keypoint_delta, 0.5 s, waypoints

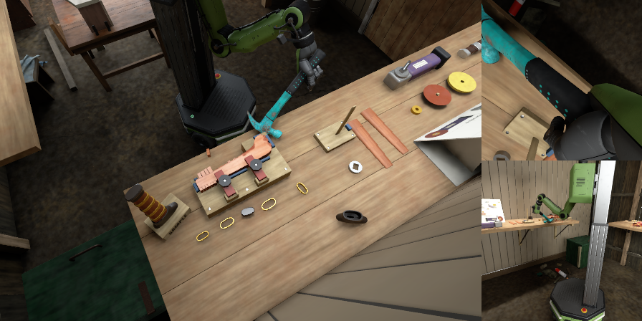R 251 654 575, 57 27 -78, -7 96 28, 0, tips 36 65 101, 20 37 68, 5 35 69, -10 34 66. Base. Camera 1623, -1 90 43, 100 1 0

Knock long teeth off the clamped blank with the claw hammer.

R495499497494506498494506498t498507495i501510488m502509485r502506480 B500500498
